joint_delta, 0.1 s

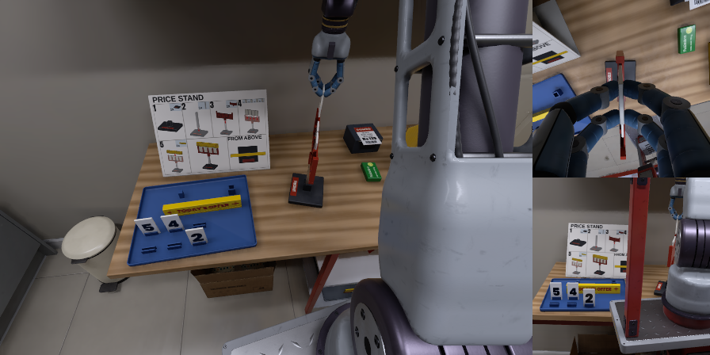R joints 17 34 83 -1 63 101, 802 -179 1162, 0 -1 -100, -46 -89 1, 0, tips 18 -7 146, 18 7 146, -18 7 146, -18 -7 146. Torso joints 534. Base. Head -17 47. Camera 213 167 1505, 65 -19 -73, -29 -96 0

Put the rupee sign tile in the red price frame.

R497499510494489508500t500526483i500463472m500463473r500537473 B500500500
